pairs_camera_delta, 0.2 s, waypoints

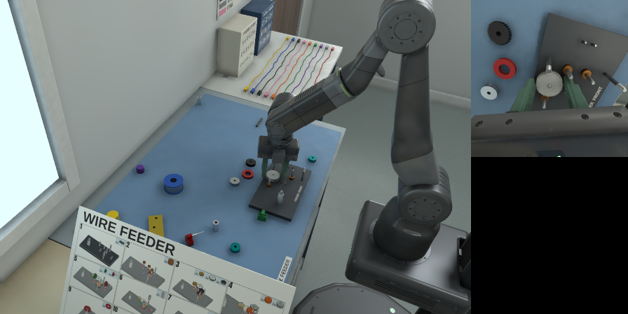R 112 49 1192, -8 76 64, 100 9 1, 45. Base. Camera 1688, 7 -76 -64

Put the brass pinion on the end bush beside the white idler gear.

position x=+1 y=-12 z=-9 | base forward=+0 left=+0 turn_left=+0.0
